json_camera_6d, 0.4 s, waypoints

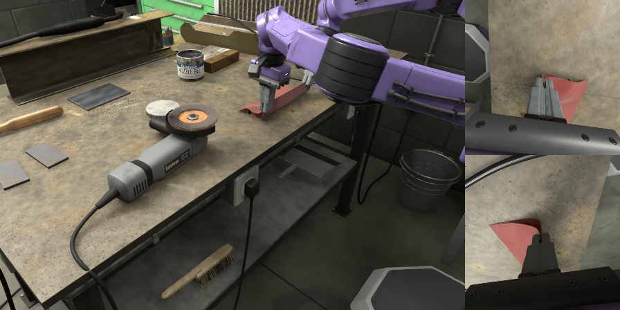R 228 -224 1086, -29 90 32, 75 43 -51, 3. L 88 -130 959, -5 79 60, -75 -43 51, 3. Camera 1350, 1 -82 -58
{"right": {"position": [0.228, -0.224, 1.086], "rotation": [0.595, -0.093, 0.798, 0.748, 0.427, -0.508], "gripper": 0.003}, "left": {"position": [0.088, -0.130, 0.959], "rotation": [-0.661, 0.430, -0.615, -0.749, -0.429, 0.506], "gripper": 0.003}}

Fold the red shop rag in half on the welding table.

{"right": {"position": [0.247, -0.192, 1.089], "rotation": [0.612, -0.087, 0.786, 0.749, 0.382, -0.541], "gripper": 0.003}, "left": {"position": [0.106, -0.098, 0.961], "rotation": [-0.662, 0.427, -0.616, -0.749, -0.385, 0.539], "gripper": 0.003}}
